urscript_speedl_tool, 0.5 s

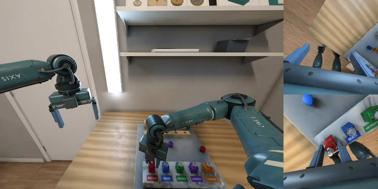R 48 446 266, 0 100 0, 91 0 -42, 36. L -246 242 304, 0 100 0, 91 0 41, 110. Base. Camera 546, 0 40 92, 100 0 0

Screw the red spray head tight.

speedl(in_tool([0.000, 0.000, 0.000, -0.01, 0.00, -2.07]), a=5) # right
rq_move(171) # right
speedl(in_tool([0.000, 0.000, 0.000, 0.00, 0.00, 0.00]), a=5) # left
rq_move(0) # left
set_base([0.000, 0.000, 0.000])
